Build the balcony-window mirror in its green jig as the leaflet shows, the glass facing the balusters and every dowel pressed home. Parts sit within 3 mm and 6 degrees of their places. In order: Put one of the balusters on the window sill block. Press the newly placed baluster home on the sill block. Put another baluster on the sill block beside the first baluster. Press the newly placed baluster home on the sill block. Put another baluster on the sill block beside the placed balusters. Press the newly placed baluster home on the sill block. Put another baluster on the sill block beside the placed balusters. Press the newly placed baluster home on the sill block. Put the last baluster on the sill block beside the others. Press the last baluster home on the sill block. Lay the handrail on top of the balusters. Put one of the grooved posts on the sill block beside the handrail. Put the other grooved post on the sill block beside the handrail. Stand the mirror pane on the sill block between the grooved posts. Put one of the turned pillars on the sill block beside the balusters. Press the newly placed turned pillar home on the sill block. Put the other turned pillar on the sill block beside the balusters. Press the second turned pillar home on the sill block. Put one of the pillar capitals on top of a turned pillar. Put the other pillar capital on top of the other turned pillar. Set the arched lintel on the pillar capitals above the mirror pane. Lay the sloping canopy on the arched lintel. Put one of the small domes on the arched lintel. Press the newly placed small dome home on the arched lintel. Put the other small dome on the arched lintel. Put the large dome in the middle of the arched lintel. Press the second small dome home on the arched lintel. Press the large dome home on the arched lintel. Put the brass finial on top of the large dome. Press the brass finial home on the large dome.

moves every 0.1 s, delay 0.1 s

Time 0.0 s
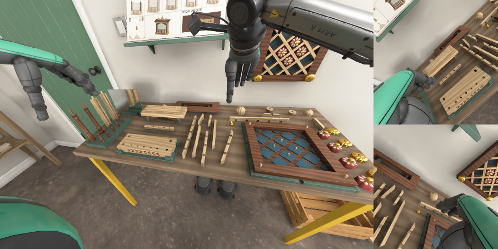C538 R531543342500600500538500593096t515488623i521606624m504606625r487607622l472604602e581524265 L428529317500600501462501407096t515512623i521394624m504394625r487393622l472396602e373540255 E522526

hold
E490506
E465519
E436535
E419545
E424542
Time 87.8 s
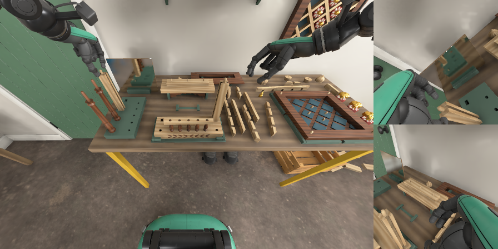C551 R555554342447582481466500594028t514525624i524568625m506568625r490540566l478539559e619541254 L426553353491599506501506400021t515478624i515428626m506457574r490460566l479461560e380525260 E500538

L501515499t500497500i500504500
L500509499t500495500i500506500
L500504500t500495500i500506500
Lt500495500i500506500
L500500500t500495500i500506500
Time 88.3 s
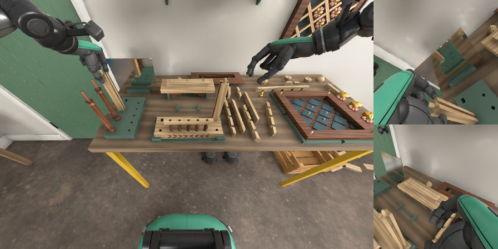C551 R555554342447582481466500594028t514525624i524568625m506568625r490540566l478539559e619541254 L426559353492599507501507400013t515473624i515434626m506457574r490460566l479461560e379527259 E500538

Lt500496500i500507500
Lt500500499i500503499
Lt500494498i501508497m500500499r500500499l500500499
Lt501487496i502513495m500500497r500500497l500500497
L500498500t502482495i503515495e501496501
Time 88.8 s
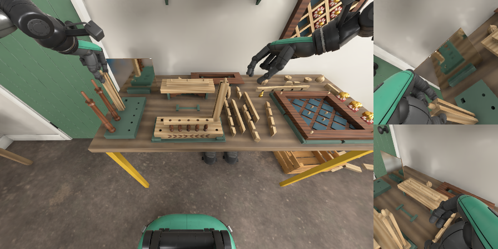C551 R555554342447582481466500594028t514525624i524568625m506568625r490540566l478539559e619541254 L426559353492599507501507400009t515472624i515439625m506456574r490460566l479461559e379527259 E500538

L500489500t501488497i501509497m500500497r500500497l501500497e500493499
L500480500t501492498i501505498m500500497r500500497
L502478499m500500497r500500497l500499498
L504481498t501493498i501507498m500500497r500500497l500500498
L509486496m500500497r500500497l500500498
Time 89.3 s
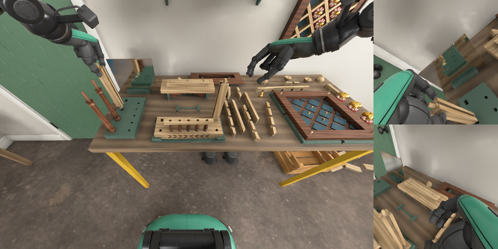C551 R555554342447582481466500594028t514525624i524568625m506568625r490540566l478539559e619541254 L427552353492599507501507400008t515470624i516438625m506456569r490460561l479460555e379524259 E500538

L515491494
L522494491m500500497r499499499l500499499
L528496488
L536496485
L542495483499501500500t500492498r500499499l500499499
